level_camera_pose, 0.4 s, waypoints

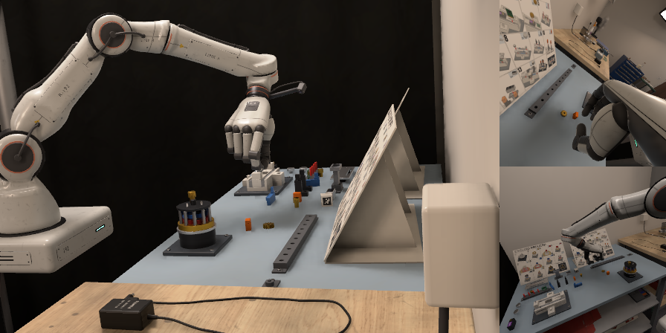R 1 297 1468, -3 100 -6, -29 -6 -96, 8, tips 24 45 154, 25 88 157, 9 62 105, -14 57 93, -31 55 85. Base. Camera 424, -2 19 98, 100 9 0
R500574617497600494471494404008t500500500i500500500m500500500r500500500l500500500 B500500500

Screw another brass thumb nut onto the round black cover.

R517582632502600495524495403008i500499500
